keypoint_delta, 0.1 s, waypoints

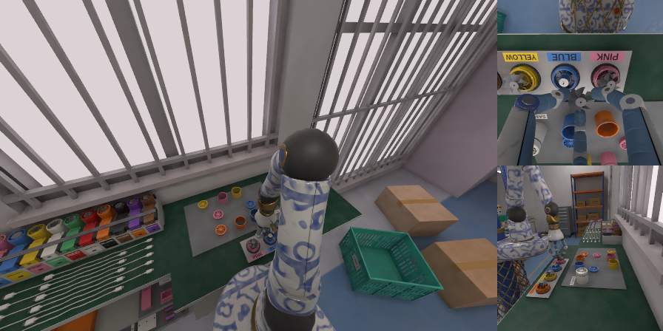R 70 703 393, -1 100 0, -100 -1 10, 35, tips 0 -25 146, 23 13 146, -21 13 146. Base. Camera 1549, 0 63 77, 100 0 0

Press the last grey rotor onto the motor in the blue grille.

R519498503487500501514501498t500513495i483492493m516491492 B501500501
